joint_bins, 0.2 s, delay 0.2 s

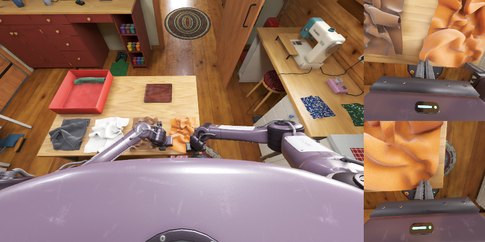R joints 43 25 -100 80 -48 -37 133, 311 -78 14, 5 0 -100, 3 -100 0, 2. L joints 8 28 -46 93 -55 -60 103, 328 99 71, 9 -5 -99, 3 -100 6, 3. Torso joints 945. Base. Head 0 63. Camera 93 0 839, 47 0 -89, 0 -100 0

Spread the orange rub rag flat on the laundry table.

132 133 136 140 113 126 136 7 126 128 134 133 118 126 133 9 128 128 128 128 128 128
